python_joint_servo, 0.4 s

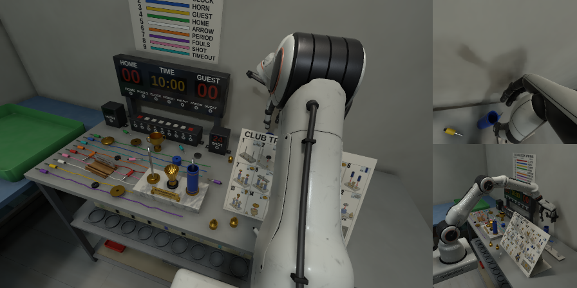R joints -7 42 69 -50 56 51, 832 9 177, -1 0 -100, 77 -64 -1, 55, tips 21 28 177, 34 104 178, 9 104 178, -14 57 94, -30 55 85. Torso joints 574. Base. Camera 21 93 634, 77 16 -62, 27 -96 8
arm.servo_j([-0.116, 0.728, 1.210, -0.881, 0.981, 0.887])
arm.gripper.move(0.055)
arm.move_thumb(0.021, 0.028, 0.177)
arm.move_index(0.034, 0.104, 0.178)
arm.move_middle(0.009, 0.104, 0.178)
arm.move_ring(-0.014, 0.057, 0.094)
arm.move_little(-0.030, 0.055, 0.085)
torso.move(0.574)
base.move(0.000, 0.000, 0.000)

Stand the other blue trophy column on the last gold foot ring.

arm.servo_j([-0.118, 0.741, 1.239, -0.901, 0.934, 0.948])
arm.move_ring(-0.014, 0.058, 0.093)
arm.move_little(-0.030, 0.056, 0.085)
